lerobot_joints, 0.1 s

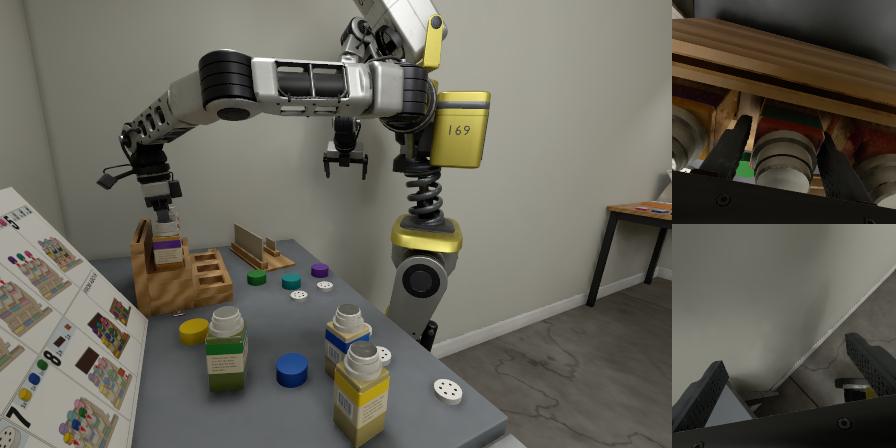R joints 142 -7 -132 135 -60 67 0, 254 -164 252, 12 -64 -76, -98 -19 0, 110. L joints 87 41 -106 61 105 -77 63, 533 309 138, -10 -10 -99, 71 -71 0, 59. Torso joints 487. Base. Camera -21 835 344, 28 -93 -25, -95 -30 4
{"right_j1.pos": 142.3, "right_j2.pos": -7.4, "right_j3.pos": -131.8, "right_j4.pos": 134.6, "right_j5.pos": -59.8, "right_j6.pos": 67.0, "right_j7.pos": 0.2, "right_grip.pos": 100, "left_j1.pos": 87.4, "left_j2.pos": 40.8, "left_j3.pos": -106.2, "left_j4.pos": 60.9, "left_j5.pos": 104.7, "left_j6.pos": -77.4, "left_j7.pos": 62.6, "left_grip.pos": 53, "t1.pos": 487.0, "forward.pos": 0.0, "left.pos": 0.0, "turn_left.pos": 0.0}

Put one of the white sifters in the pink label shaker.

{"right_j1.pos": 142.4, "right_j2.pos": -7.4, "right_j3.pos": -131.8, "right_j4.pos": 134.7, "right_j5.pos": -59.9, "right_j6.pos": 66.9, "right_j7.pos": 0.3, "right_grip.pos": 100, "left_j1.pos": 89.2, "left_j2.pos": 41.4, "left_j3.pos": -105.6, "left_j4.pos": 61.7, "left_j5.pos": 104.7, "left_j6.pos": -79.4, "left_j7.pos": 63.0, "left_grip.pos": 53, "t1.pos": 487.1, "forward.pos": 0.0, "left.pos": 0.0, "turn_left.pos": 0.0}
